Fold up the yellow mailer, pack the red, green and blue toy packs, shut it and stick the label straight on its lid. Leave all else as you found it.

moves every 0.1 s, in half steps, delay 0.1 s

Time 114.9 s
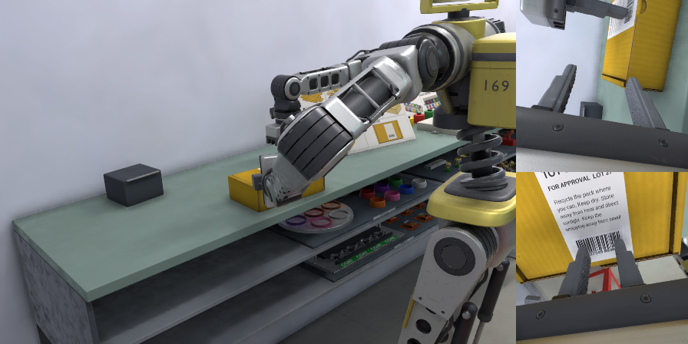C518 R514609565500600500582500558030e575550604 L498599538482517597503599483059e517552424

R500528500
R500526500
R500512500
R500490500
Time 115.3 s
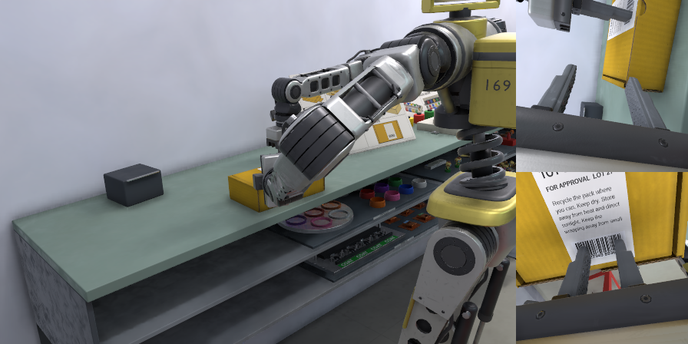C518 R514610565499600501582500558030e574550604 L498599538482517597503599483059e517552424

R507454503
R516418507500500500530
R536416517
R557432529e536468554
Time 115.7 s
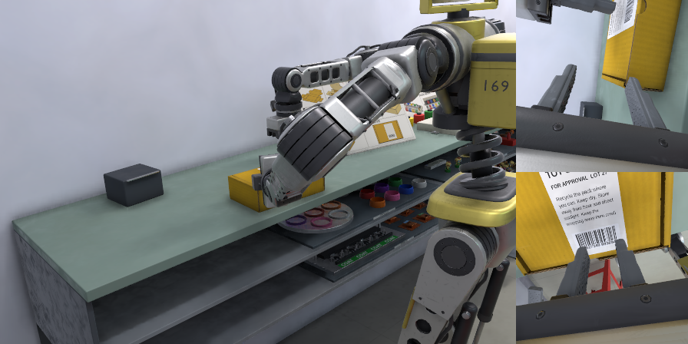C518 R516601565500600500582500558047e575547607 L498599538482517597503599483059e517552424

R572444538e548472561
R574448539e551476557
R551464526
hold
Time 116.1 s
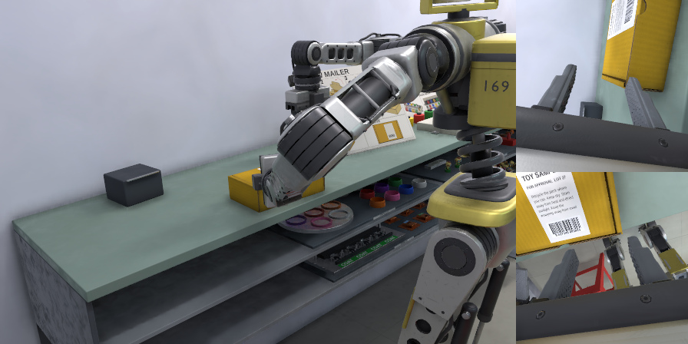C518 R530587572499600500582500558060e585541619 L498599538482517597503599483059e517552424

R502500502
hold
hold
L488490492
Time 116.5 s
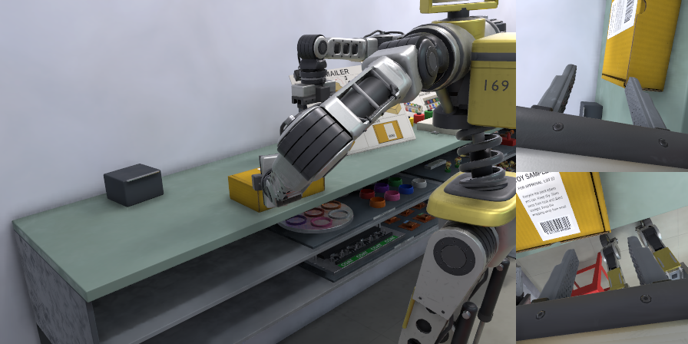C518 R532585574500600500582500558060e586540621 L498599538482517597503599483059e517552424

L473480479
L456470468
L447464464
L450464466
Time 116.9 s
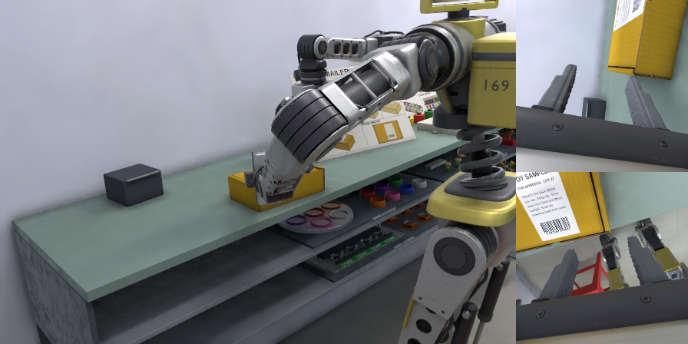C518 R532586574500600500582500558060e586540621 L493595534482517597503599483059e515543424

L459472472
L476484483
L490494494
hold
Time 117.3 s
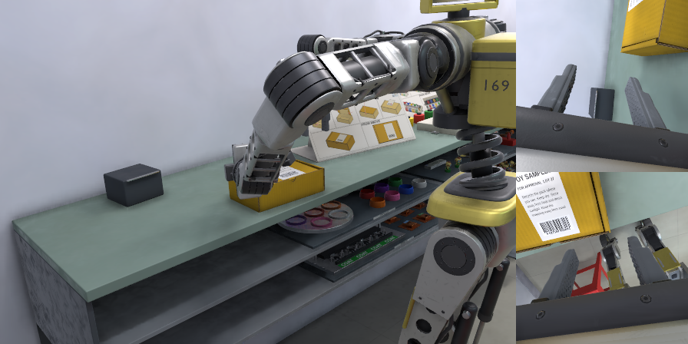C518 R532586574500600500582500558060e586540621 L484589528482517597503599483059e514532424

hold
hold
hold
hold
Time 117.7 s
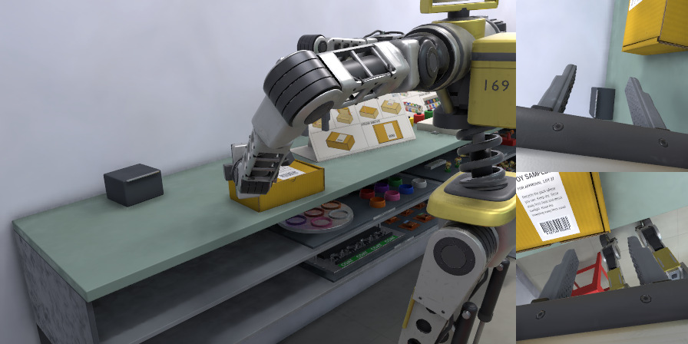C518 R532586574500600500582500558060e586540621 L484589528482517597503599483059e514532424

hold
hold
hold
hold
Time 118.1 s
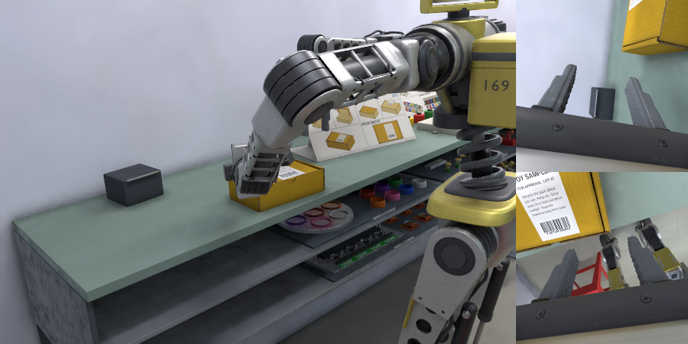C518 R532586574500600500582500558060e586540621 L484589528482517597503599483059e514532424

done
